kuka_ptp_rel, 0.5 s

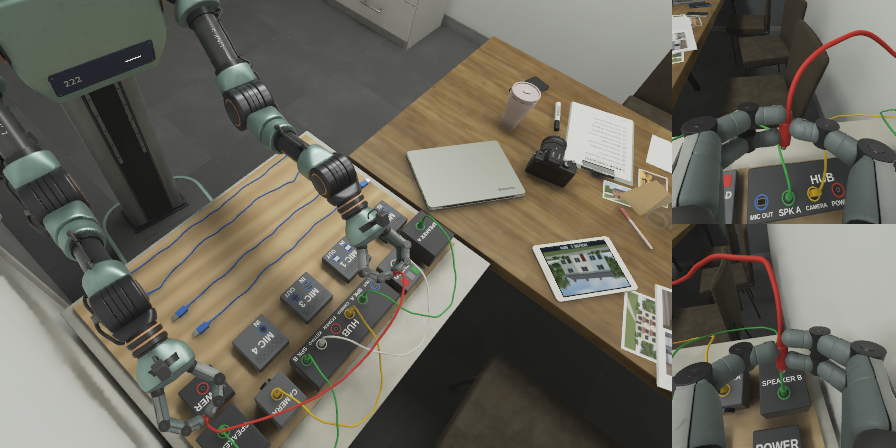R joints 51 -2 56 -1 -42 90, 864 -211 231, 90 3 -43, 3 -100 0, 3, tips 0 -13 130, 12 6 131, -12 8 132. L joints 53 -2 54 -3 -42 92, 868 216 235, 90 0 -44, 0 -100 0, 4, tips 0 13 128, 12 -6 130, -12 -10 130. Torso joints 651. Base. Camera 1036 -163 1006, -37 39 -84, 64 77 8

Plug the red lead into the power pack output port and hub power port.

R: PTP_REL {A1 -16.16, A2 3.75, A3 10.42, A4 35.49, A5 13.66, A6 -35.78}
R: GRIP(0.0)
R: SET_thumb({thumb_x 0.0, thumb_y 1.9, thumb_z -1.9})
R: SET_index({index_x 0.0, index_y -1.9, index_z -1.7})
R: SET_middle({middle_x 0.0, middle_y -1.1, middle_z -1.7})
L: PTP_REL {A1 0.07, A2 0.05, A3 -0.23, A4 0.07, A5 0.14, A6 -0.01}
L: GRIP(0.0)
